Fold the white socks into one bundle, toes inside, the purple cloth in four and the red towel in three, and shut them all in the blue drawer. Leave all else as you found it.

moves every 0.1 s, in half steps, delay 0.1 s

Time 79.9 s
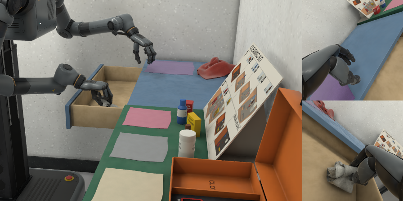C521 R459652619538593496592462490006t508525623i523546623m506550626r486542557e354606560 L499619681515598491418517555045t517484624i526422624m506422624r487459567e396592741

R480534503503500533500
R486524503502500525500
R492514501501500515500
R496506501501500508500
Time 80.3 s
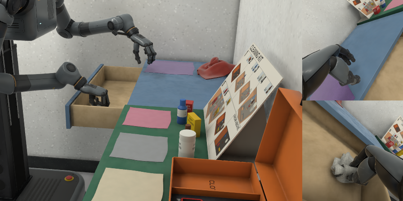C521 R454658619520598498597480490006t508525623i523546623m506549626r486542557e354607563 L500619681515598491418517555045t517484624i526422624m506422624r487459567e396592741

hold
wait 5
Rt511532490i499491495m500488491r500500501
Rt509513498i501511502m500509499r500499505
Rt508490501i503534503m500529500r500497507
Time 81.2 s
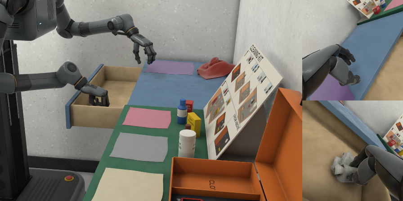C521 R454659619519598498598481490007t509525623i523547624m506550625r486542557e354607563 L500619681515598491418517555045t517484624i526422624m506422624r487459567e396592741

Rt507482501i503532501m500532500r500499506
Rt504477500i503531498m500528498r500500506
Rt501488500i501514498m500513499r500500504
Rt500497500i500505499
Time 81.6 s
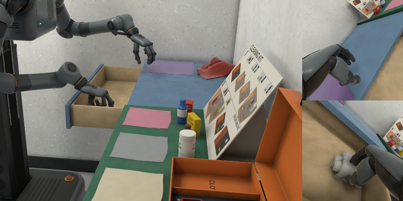C521 R454659619519598498598481490059t517509624i527584625m506584624r487541565e354607563 L500619681515598491418517555045t517484624i526422624m506422624r487459567e396592741

Ri500499500m500499500
Ri500498500m500499500
hold
R497498499501500502500
R494494500500500506500
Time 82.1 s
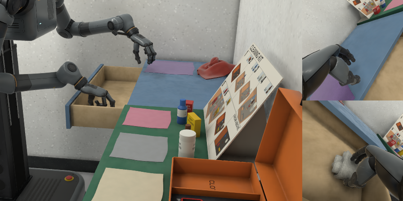C521 R454658619518598498598482490060t517508624i527585625m506585624r487540567e354607563 L500619681515598491418517555045t517484624i526422624m506422624r487459567e396592741

R489486500500500513500e504502499
R485476501502500518500
R484462502504500522500
R486446503502500523500
